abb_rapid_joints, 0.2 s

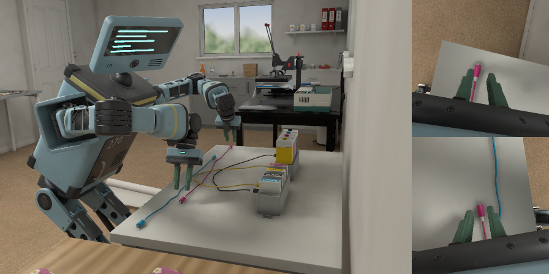R joints 136 36 -107 115 -91 101 -16, 463 -223 51, 3 -42 -91, -100 -6 0, 26. L joints 145 66 -119 119 -102 98 -38, 446 419 52, 0 42 -91, 100 1 0, 26. Torso joints 319. Camera 929 -1283 493, -33 91 -24, 94 33 -3
T_ROB_R: MoveAbsJ [135.7,35.6,-107.3,114.9,-91.5,100.6,-16.4], vmax, fine, tool0;
T_ROB_R: g_MoveTo 26.2;
T_ROB_L: MoveAbsJ [145.1,66.0,-118.6,119.2,-101.8,98.3,-38.2], vmax, fine, tool0;
T_ROB_L: g_MoveTo 25.6;
Set_torso [319.1];

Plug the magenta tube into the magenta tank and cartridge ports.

T_ROB_R: MoveAbsJ [134.8,35.7,-107.8,115.3,-92.1,100.2,-14.8], vmax, fine, tool0;
T_ROB_L: MoveAbsJ [144.2,67.0,-119.2,119.4,-103.2,97.7,-38.2], vmax, fine, tool0;
